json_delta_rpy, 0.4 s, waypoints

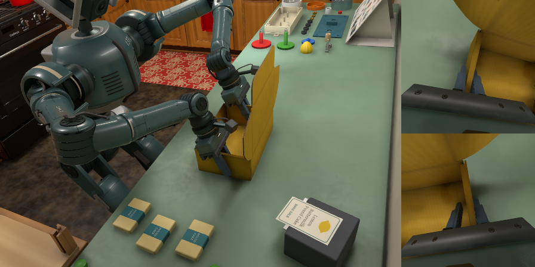R 519 -127 26, 40 -2 -92, 8 -100 6, 27. L 503 101 42, 43 0 -90, 6 -100 3, 11. Base. Camera 817 -742 675, -41 68 -61, 90 43 -12

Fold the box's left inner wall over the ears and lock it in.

{"right": {"position": {"x": 1.4, "y": -1.3, "z": -10.1}, "rotation": {"roll": -0.3, "pitch": -1.6, "yaw": -0.1}}, "left": {"position": {"x": 1.7, "y": 1.6, "z": -1.4}, "rotation": {"roll": 0.8, "pitch": 0.4, "yaw": 0.2}, "grip": 0.06}, "base": {"forward": -0.2, "left": -0.5, "turn_left": 0.0}}
